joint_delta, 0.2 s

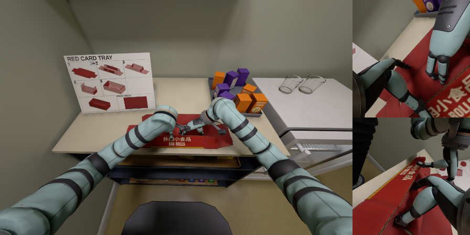R joints 43 30 -29 100 103 -100 -10, 453 -68 13, 0 2 -100, -1 100 2, 81, tips 13 -8 103, 18 89 104, 3 90 105. L joints 48 17 -41 110 58 -130 103, 480 29 39, -1 0 -100, -100 0 1, 81, tips 14 32 88, 18 -90 104, 4 -129 85. Torso joints 234. Base. Head 1 42. Camera 144 0 505, 65 1 -76, 2 -100 0

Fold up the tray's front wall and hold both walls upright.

R496495496494490502498500t502501500i500500500m498502501 L497488518493541465509500t500500500i500499500 B500500500
